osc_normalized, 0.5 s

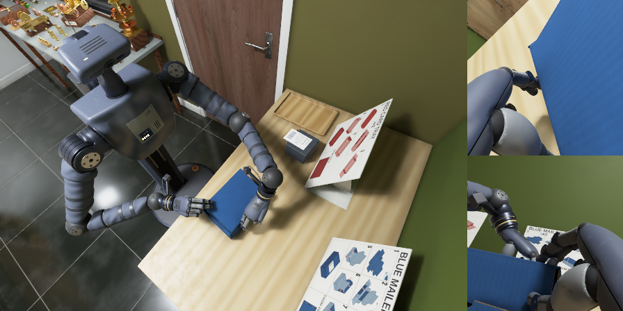R 442 -66 120, 69 59 -43, 58 -7 81, 35, tips 14 22 125, 24 71 125, 6 73 125, -10 40 66, -22 40 59. L 602 13 59, 0 0 -100, 3 100 0, 96, tips 15 12 123, 23 -106 124, 7 -107 125, -10 -40 66, -21 -39 59. Base. Camera 778 -205 969, -39 37 -84, 79 60 -9

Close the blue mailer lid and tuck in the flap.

[-0.018, -0.002, -0.022, -0.009, 0.108, 0.022, 0.13, 0.001, -0.035, -0.006, 0.000, 0.025, 0.000, 0.001, 0.021, 0.003, 0.000, 0.000, 0.000, 0.000, 0.000, 0.000, 0.000, 0.000, 0.000, 0.000, 0.000, 0.000, -1.00, 0.000, 0.000, 0.000, 0.000, 0.000, 0.000, 0.000, 0.000, 0.000, 0.000, 0.000, 0.000, 0.000, 0.000, 0.000, 0.000, 0.000, 0.000]
